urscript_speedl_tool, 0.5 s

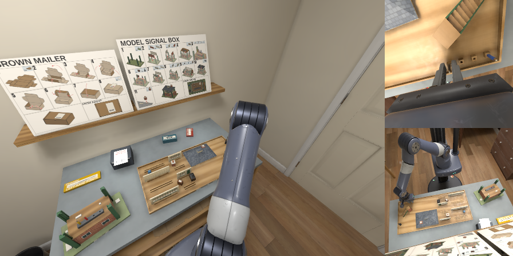R 239 718 559, 0 100 -1, 88 0 47, 17. Base. Camera 755, 0 62 79, 100 0 0

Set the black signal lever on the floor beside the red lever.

speedl(in_tool([-0.001, 0.000, 0.001, 0.00, 0.00, 0.00]), a=5)
rq_move(255)
set_base([0.000, 0.000, 0.000])
